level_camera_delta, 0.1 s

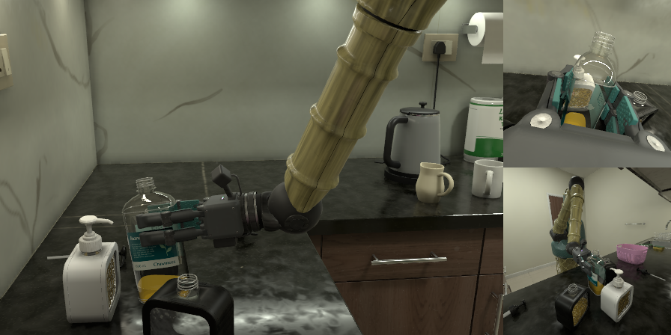R -157 307 760, -99 16 6, 8 11 99, 53. Camera 455, 0 27 96, 100 0 0

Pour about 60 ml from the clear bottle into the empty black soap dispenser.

R515487500488497485490
